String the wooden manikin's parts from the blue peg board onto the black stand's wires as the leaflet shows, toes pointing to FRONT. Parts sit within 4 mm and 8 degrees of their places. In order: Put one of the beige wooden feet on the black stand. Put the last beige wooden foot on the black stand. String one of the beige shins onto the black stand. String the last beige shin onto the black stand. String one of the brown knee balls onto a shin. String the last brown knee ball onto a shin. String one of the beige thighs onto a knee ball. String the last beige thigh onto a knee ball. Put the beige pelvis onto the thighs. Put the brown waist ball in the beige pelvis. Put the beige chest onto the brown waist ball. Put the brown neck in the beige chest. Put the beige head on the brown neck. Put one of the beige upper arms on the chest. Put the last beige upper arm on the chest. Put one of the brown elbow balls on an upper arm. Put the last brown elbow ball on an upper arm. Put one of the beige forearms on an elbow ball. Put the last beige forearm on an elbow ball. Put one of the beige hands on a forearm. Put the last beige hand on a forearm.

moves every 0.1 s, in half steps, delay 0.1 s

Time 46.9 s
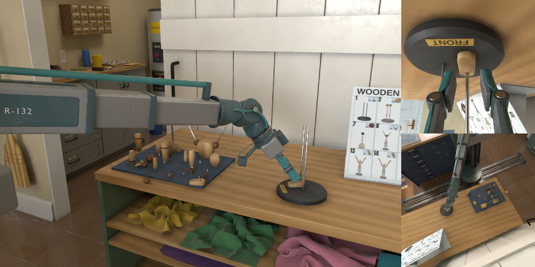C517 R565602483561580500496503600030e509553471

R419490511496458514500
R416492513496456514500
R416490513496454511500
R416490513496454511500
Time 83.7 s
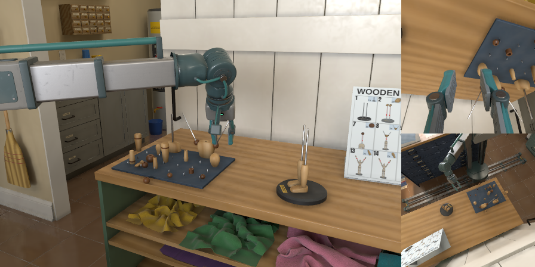C517 R513575479507589544401501512030e488524447

R386544540478490502503
R386544540478490502503
R384544541478490502503
R384544541480490501500
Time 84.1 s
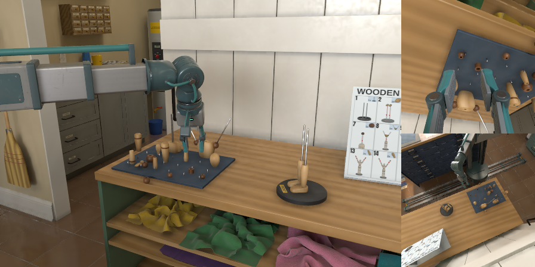C517 R493583486504594533400502506033e470529458

R384544541480490501500
R386544540481490502500
R389544540480490503500
R399540537482492504500
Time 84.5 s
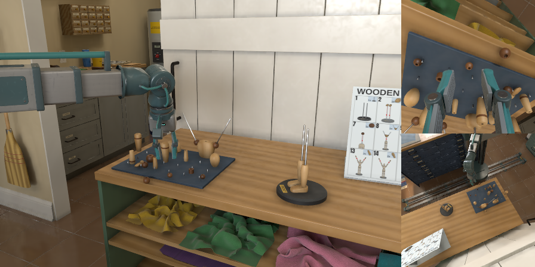C517 R473591493502598521400502500033e452533469

R415536532484494502500
R442538520490496503500
R467544511494496502500
R490542503
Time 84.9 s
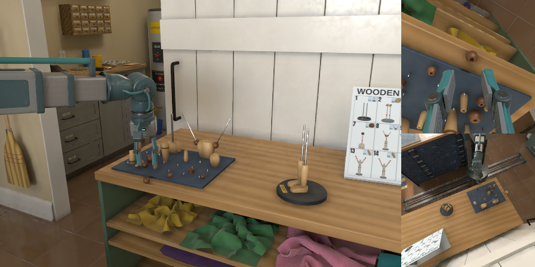C517 R459598498500599513400500496033e439538477

R497534500
R500520500
hold
hold
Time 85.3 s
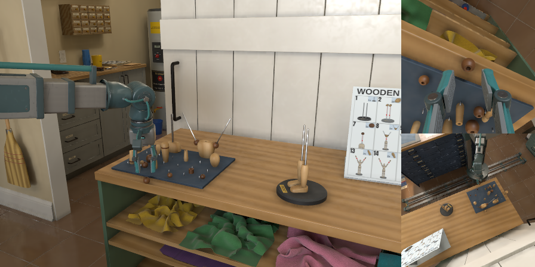C517 R458603499499599512400500495033e438543478

hold
R499516498
R497534500
R497550500
R500550500
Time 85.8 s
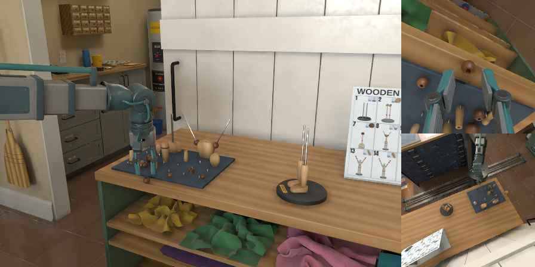C517 R458606498499599512400500495033e438546478

R500538500
R500520500
R500508500
hold
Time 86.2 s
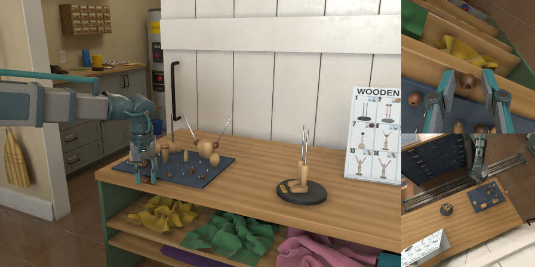C517 R458613498499599512400500495033e438552478

R500500500502500499467
R500500500
hold
hold
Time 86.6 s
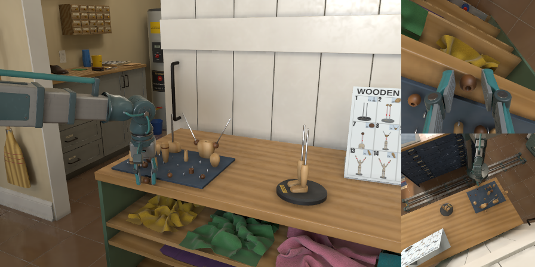C517 R458613499500599513400500495033e438552478

hold
hold
hold
hold
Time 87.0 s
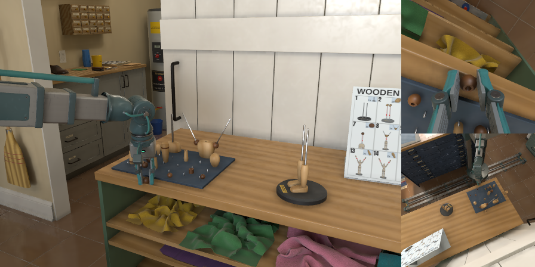C517 R458613499500599513400500495021e438552478

R500482500497500500500
R500462500496498498500
R502432499487494493500
R508414497479490486500
R525416496471486482500
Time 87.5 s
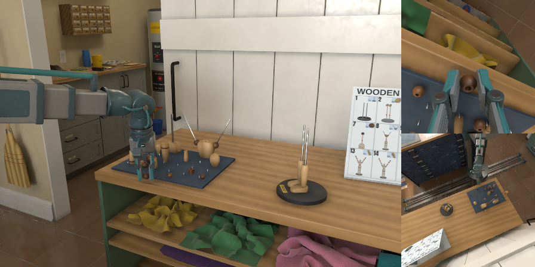C517 R458607498501599510400502494021e437547479

R548432493467484481500
R580460488465484482500
R606480485462482481500
R622492483461482483500
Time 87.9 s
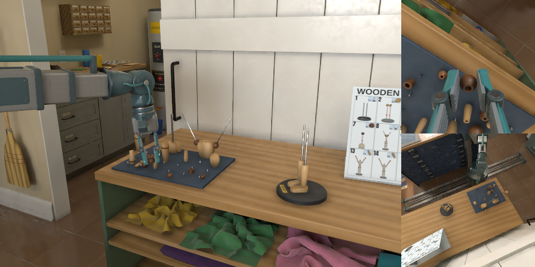C517 R465595497512599492402510484021e439537487

R629494482458482482500
R630496481459484484500
R632496482459484484500
R630496484458484485500
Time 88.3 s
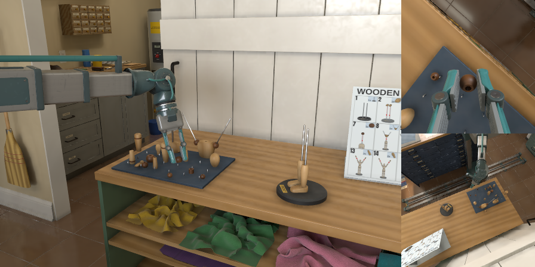C517 R487593494523593471405514471021e454539496

R630494484458484485500
R627496483456484486500
R622500483457486488500
R604518486457486491500
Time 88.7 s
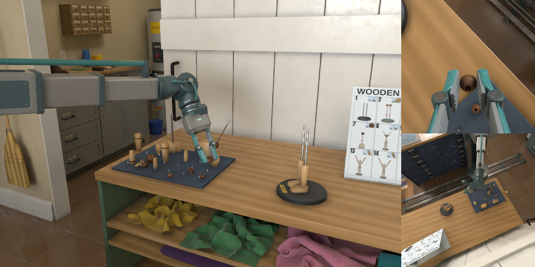C517 R509593491534581452410513459021e470544504

R582538488457488491500
R551564493458488492500
R525584496461490493500
R508580497469492494500
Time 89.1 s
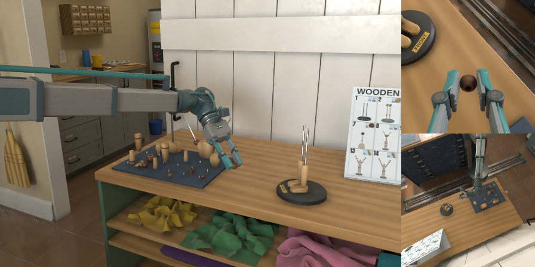C517 R525598489542564436414506450021e481557511

R502562499479496496500
R500534500
hold
hold
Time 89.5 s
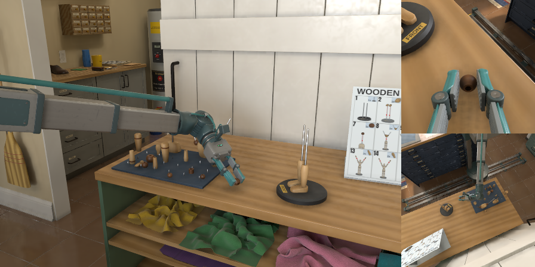C517 R526609489546553428416500446021e481573515

hold
R499506498500498500500
R499510498499498498500
R499514498
R500512500
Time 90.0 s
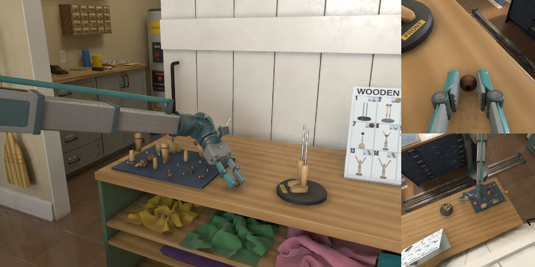C517 R526611488546553429416500446021e480574515

R502508499
R502504499500500500511
hold
hold
